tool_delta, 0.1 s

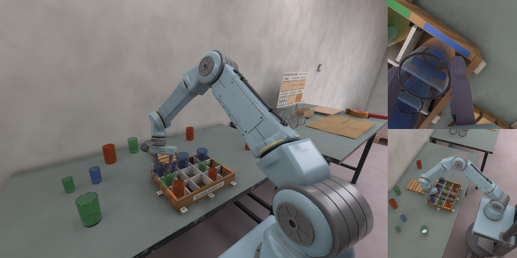R -151 404 624, -6 94 -34, -99 0 16, 52. Base. Camera 476, 0 35 94, 100 -1 0

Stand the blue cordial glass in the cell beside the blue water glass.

R508504481500500501500
